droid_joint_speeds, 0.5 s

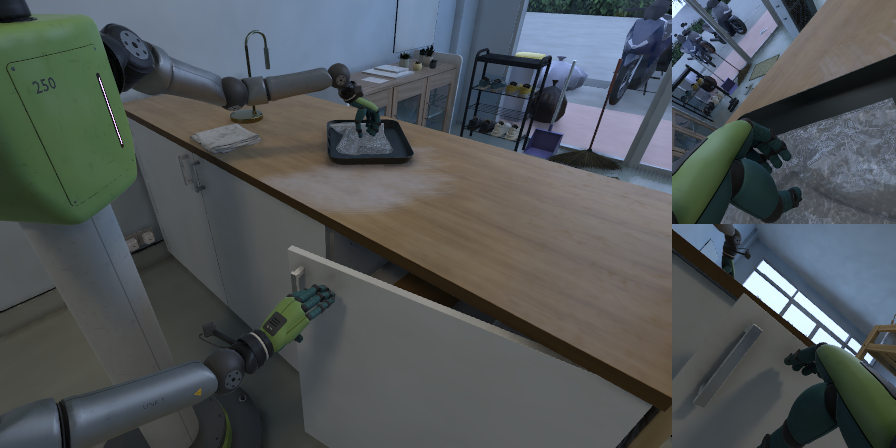R joints 17 34 -60 87 15 19 18, 479 -10 780, 46 62 -64, 38 52 77, 96, tips 15 -12 123, 21 106 124, 4 106 125, -13 107 122, -28 104 102. L joints 31 59 -10 62 46 -62 16, 562 689 932, -1 0 -100, -84 -54 1, 32, tips 15 -23 124, 21 -71 125, 4 -70 125, -13 -68 122, -28 -72 109. Camera 597 -544 1383, -10 82 -56, 99 12 0

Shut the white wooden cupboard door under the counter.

[0.00, 0.00, 0.00, 0.00, 0.00, 0.00, 0.00, 0.00, 0.000, 0.000, 0.000, 0.000, 0.000, 0.000, 0.000, 0.000, 0.000, 0.000, 0.000, 0.000, 0.000, 0.000, 0.000, 0.01, 0.02, -0.02, 0.01, 0.02, -0.01, 0.01, 0.55, 0.000, 0.012, 0.000, 0.000, -0.011, 0.001, 0.000, -0.010, 0.000, 0.000, -0.013, 0.000, 0.001, -0.013, -0.001]
